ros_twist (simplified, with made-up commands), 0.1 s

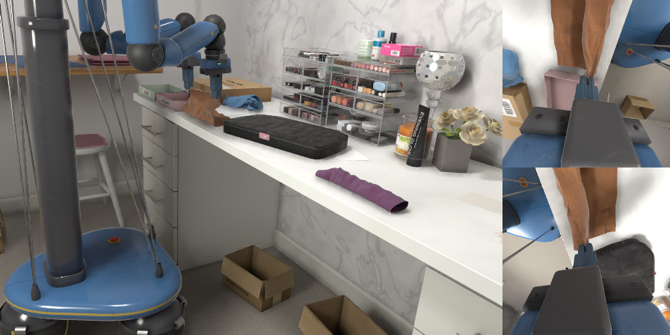R 397 -64 858, 8 0 -100, 100 2 8, 2. L 385 143 857, 7 0 -100, -100 -2 -7, 3. Base. Camera -310 -1421 1126, 51 80 -32, 85 -52 6

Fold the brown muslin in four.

right_twist: {linear: {x: 0.052, y: 0.008, z: -0.011}, angular: {x: 0.03, y: 0.23, z: 0.07}}
right_gripper: {position: 0.004}
left_twist: {linear: {x: 0.039, y: 0.004, z: -0.021}, angular: {x: 0.00, y: 0.18, z: 0.04}}
left_gripper: {position: 0.004}
cmd_vel: {linear: {x: 0.000, y: 0.000}, angular: {z: 0.00}}
